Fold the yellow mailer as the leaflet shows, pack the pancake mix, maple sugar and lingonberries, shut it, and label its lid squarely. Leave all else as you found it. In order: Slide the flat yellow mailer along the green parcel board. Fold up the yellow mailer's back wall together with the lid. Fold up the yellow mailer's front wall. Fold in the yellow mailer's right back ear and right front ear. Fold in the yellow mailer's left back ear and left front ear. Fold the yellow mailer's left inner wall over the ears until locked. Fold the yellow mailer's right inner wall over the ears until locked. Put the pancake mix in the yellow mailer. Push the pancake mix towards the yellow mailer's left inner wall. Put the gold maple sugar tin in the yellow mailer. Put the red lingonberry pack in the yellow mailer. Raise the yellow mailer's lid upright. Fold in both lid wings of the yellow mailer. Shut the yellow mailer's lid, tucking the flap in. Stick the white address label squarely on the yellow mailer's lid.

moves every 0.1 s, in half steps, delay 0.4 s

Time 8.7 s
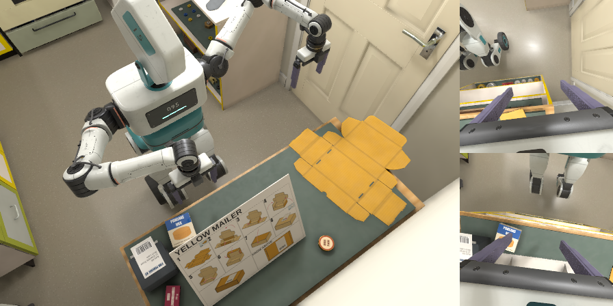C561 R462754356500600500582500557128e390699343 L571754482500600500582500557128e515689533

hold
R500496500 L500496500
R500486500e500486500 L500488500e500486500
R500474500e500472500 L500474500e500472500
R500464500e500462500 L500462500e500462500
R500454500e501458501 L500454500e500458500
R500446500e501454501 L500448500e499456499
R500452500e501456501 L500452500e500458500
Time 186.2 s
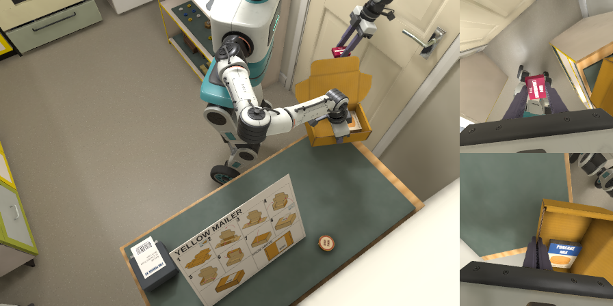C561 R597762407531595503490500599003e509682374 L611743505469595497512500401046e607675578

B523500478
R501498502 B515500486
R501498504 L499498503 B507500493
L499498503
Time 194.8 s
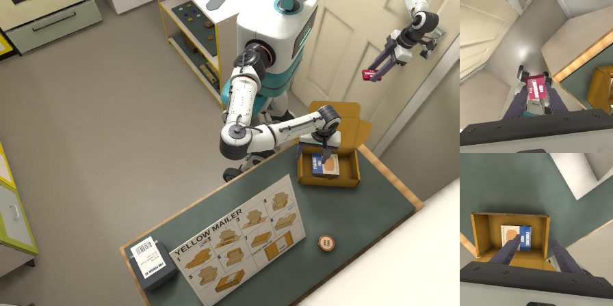C561 R567763389500600500403500523083e496685365 L633743475469595502494500400046e642675548

R518502366498584501497e539488496
R516508367496584501500e553486495
R517516369496584501497
R516540381498582501500
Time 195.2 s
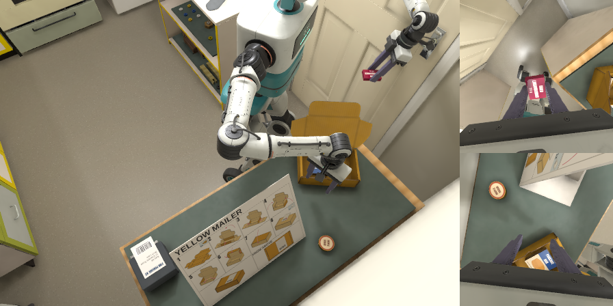C561 R570761361500600501434499575075e495686365 L633743475469595502494500400046e642675548

R515562396496576499500
R511576429496552499500
R505574465496526499500
R502546487496510499500
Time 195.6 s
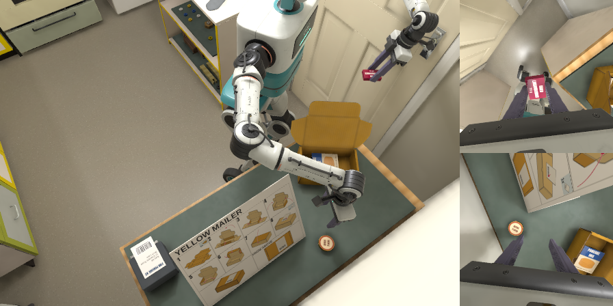C561 R574762333499600502492498600069e507684364 L633743475470595502494500400046e642675548

R501516497
hold
R500502500500500500500
hold
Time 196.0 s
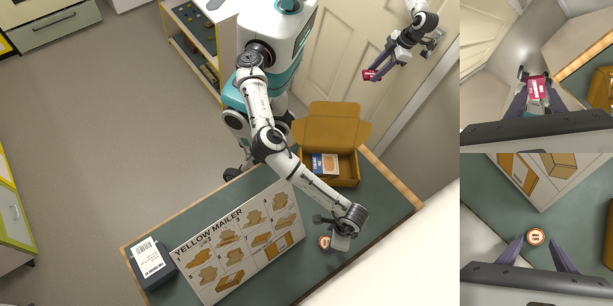C561 R576776317500600501532499595069e520691364 L633743475470595502494500400046e642675548

hold
R500512500500500500497
R498526501
R497532503e505506503
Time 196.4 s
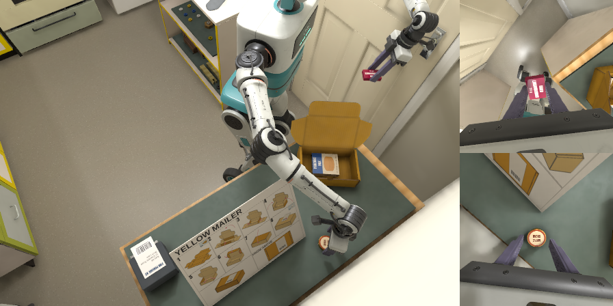C561 R576778317500600500533500594069e520692364 L633743475469595502494500400046e642675548

R497528503500500500497
R499516503
R500506500
hold
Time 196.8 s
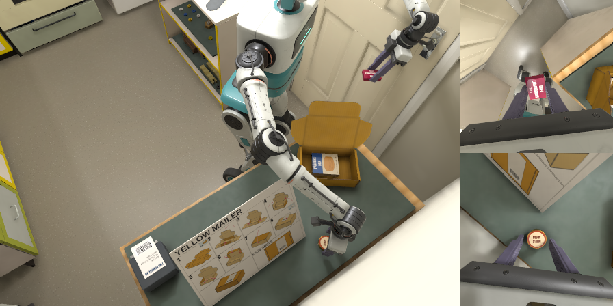C561 R576781317500600500533500594066e521693364 L633743475469595502494500400046e642675548

R500500500500500500497
hold
R500500500500500500497
hold
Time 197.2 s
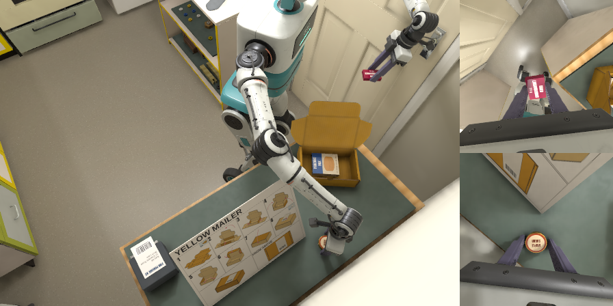C561 R575785317500600500533500594063e521694364 L633743475469595502494500400046e642675548

R500500500500500500497
hold
R500500500500500500497
hold
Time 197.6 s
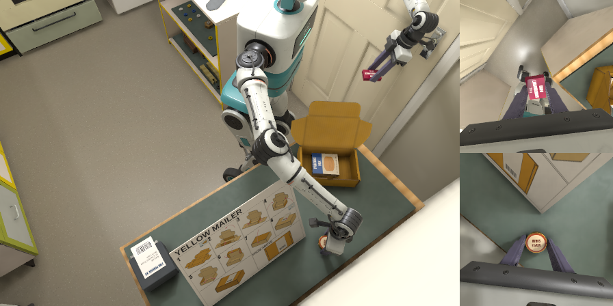C561 R575785317500600500533500594057e521694364 L633743475469595502494500400046e642675548

R500500500500500500497
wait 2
R500466500
R502430506500498500500
R509410533500496500500
R516410564500492500500
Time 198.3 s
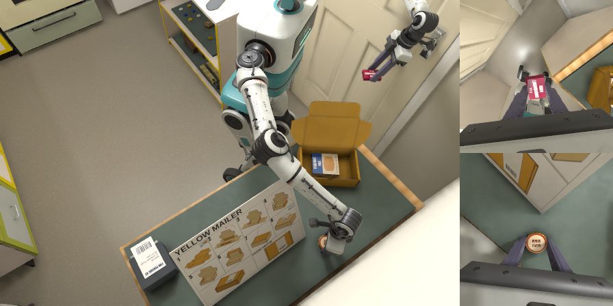C561 R575785317500600500533500594053e521694364 L633743475469595502494500400046e642675548

R525424591500488500500e465456503
R529446608501488502500
R531472622503488501500
R536490631502488499500
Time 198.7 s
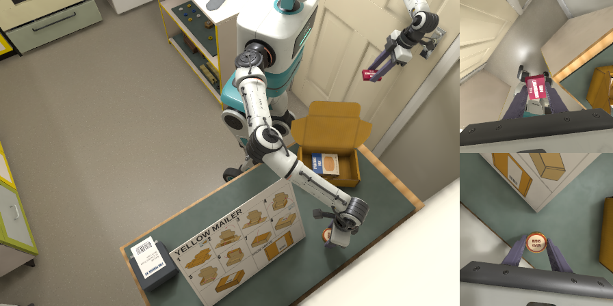C561 R577770322500600500531500595053e517688363 L633743475469595502494500400046e642675548

R537500635503488501500e518486503
R538500637503486501500e533482504
R537500635502486499500e542480507
R536504631502488499500
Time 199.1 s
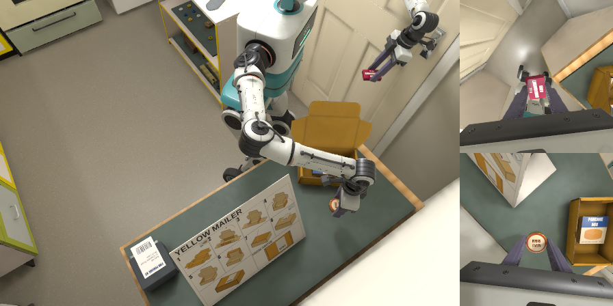C561 R583760346500600499522501598053e511682364 L633743475469595502494500400046e642675548

R529518610503490501500
R523530583503492501500
R512524544
hold
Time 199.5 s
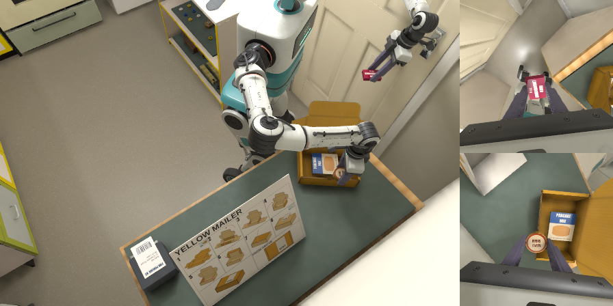C561 R591760376500600499512501599053e517678365 L633743475469595502494500400046e642675548

hold
hold
R500524500
R500548500
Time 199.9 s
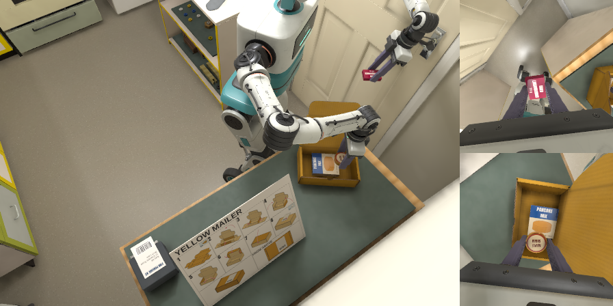C561 R595765390499600499508501600053e527678367 L633743475469595502494500400046e642675548

R500558500e510518499
R500554500e513516500
R500542500e508514499
R500528500
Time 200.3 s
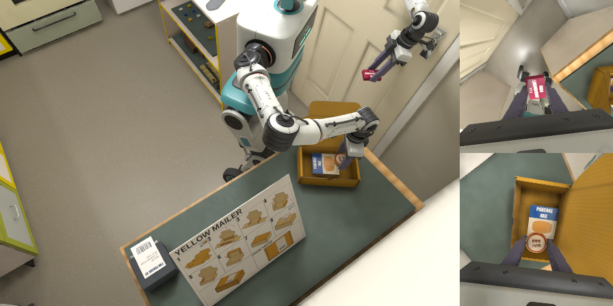C561 R595768390499600500508500600053e527679367 L633743475469595502494500400046e642675548

R500514500
R500504500499500498509
hold
hold
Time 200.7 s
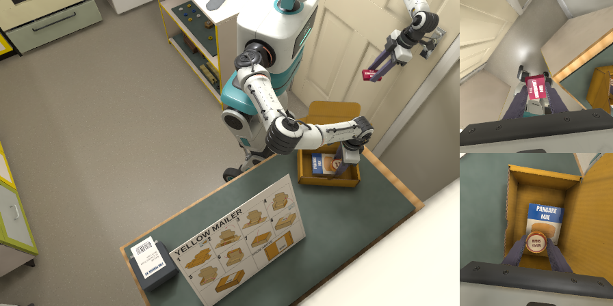C561 R595779390499600500508500600053e530683367 L633743475469595502494500400046e642675548

hold
hold
hold
hold
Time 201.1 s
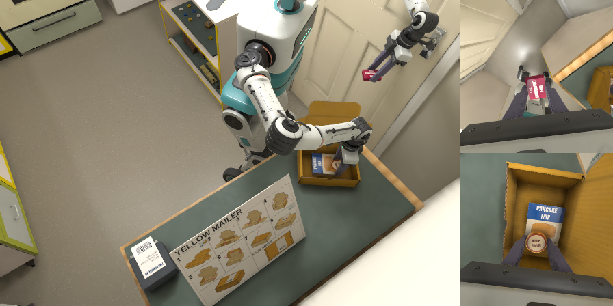C561 R595779390500600500508500600053e530683367 L633743475469595502494500400046e642675548

hold
R500468500 L504474494489518480500
R500434500 L507448489481538460500
R498420501 L507436489476546453500
R494424502e484468503 L511438488477544455500
R471436516501500502500e468470500 L513440487477544455500
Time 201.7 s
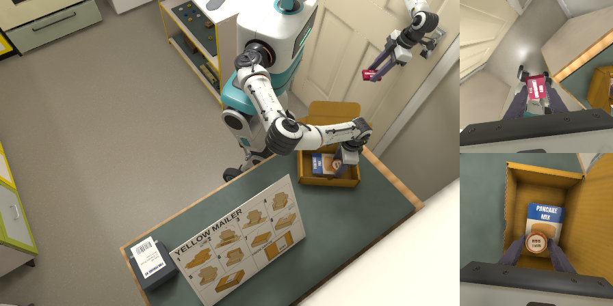C561 R595779390500600500508500600062e530683366 L633743475471596502492499400046e642675548

R443448531e453480496 L511440488477544455500
R430456537e444488495 L508438487477544455500
R436460535e448492496 L508444487478542457500
R461476523e470498497 L508466491485526473500
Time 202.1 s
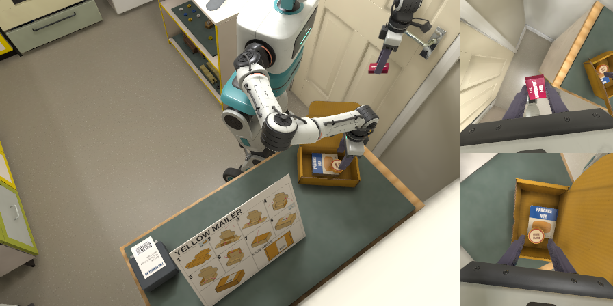C561 R594762391501600500508500600062e526678367 L636729473504599488458491410046e639667554

R488492508e494500500
Re500498500 L502500499
hold
hold
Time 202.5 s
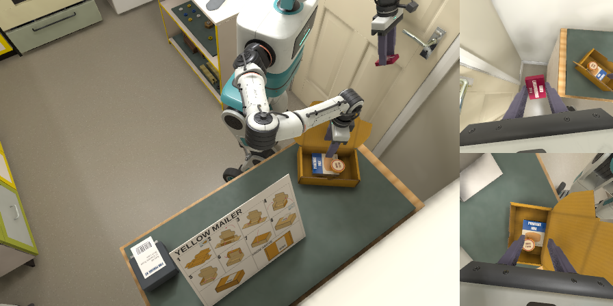C561 R580753398501600500508500600062e514674366 L637717470529590467430496429046e635663564

hold
R500500500
L500502500
hold
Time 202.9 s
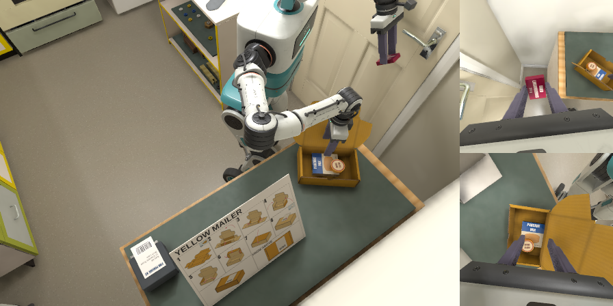C561 R580753399500600500508500600062e513674366 L638716470529589466429496430046e635663566

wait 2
Le492486502
Le481464506
Le471450507
Le464444505
Le461444502
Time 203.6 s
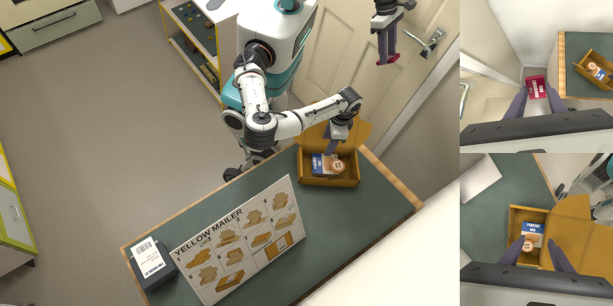C561 R580753399500600500508500600062e513674366 L638717470529589466429496430046e635663566

L500500500e460446500
Le457448497
Le454448494
Le453448490
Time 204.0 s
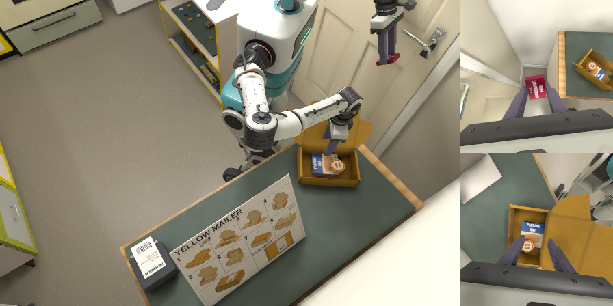C561 R580753399500600500508500600062e513674366 L638717470529589466429496430046e629653567

Le452452488
Le465468490
hold
hold
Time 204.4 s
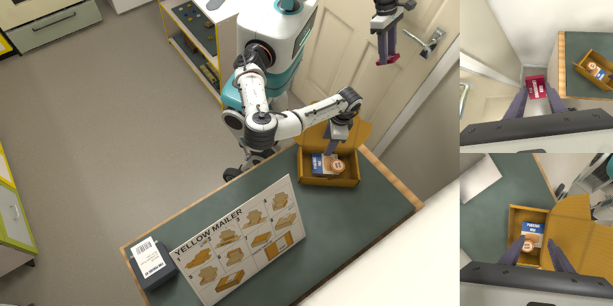C561 R580753399500600500508500600062e513674366 L638717470529589466429496430046e620641567

hold
B500500498
B500500490
B500500479
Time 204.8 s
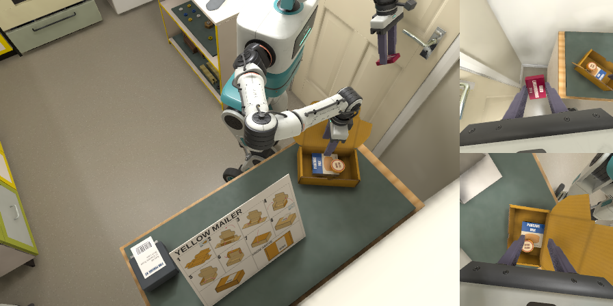C561 R580753399500600500508500600062e513674366 L638717470529589466429496430046e613634565

B500500469
R497500499 B500500459
L499500498 B500500450
B500500442
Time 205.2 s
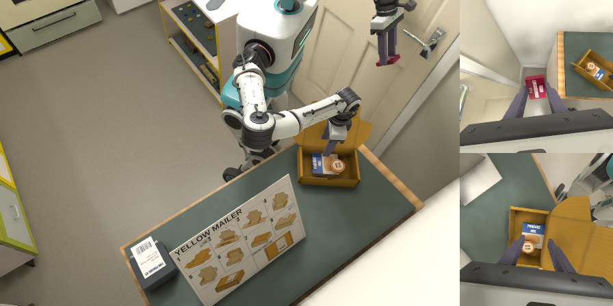C561 R578753398500600500510500600062e512674366 L637717468529589465428496431046e614635564

L499498498 B500500435
B500500430
R497500499 L499500498500502500500 B500500426
B500500423
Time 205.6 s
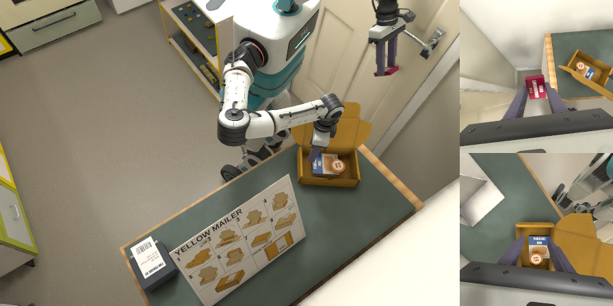C561 R563753392500600500523500597062e495674369 L632717453524589462419496442046e621635553

B500500421
B500500422
B500500424
B500500427
